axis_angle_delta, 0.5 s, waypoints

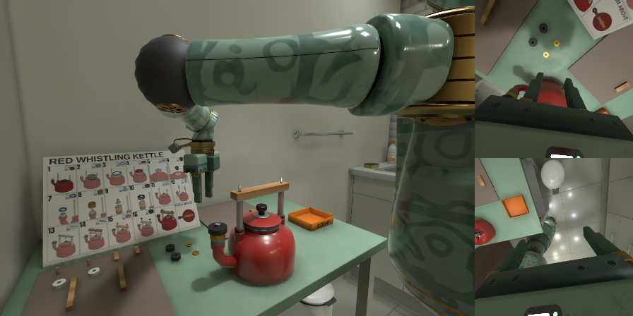R 381 -297 410, 3 1 -100, -1 -100 -1, 110. L 498 335 161, 0 0 -100, 53 -85 0, 42. Base. Camera -42 570 345, 83 -54 -13, -54 -84 0

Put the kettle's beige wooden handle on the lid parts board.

right position: 0.0 0.0 0.0
left position: -5.9 -4.1 9.0; rotation: 0.00 0.02 1.00 33.8
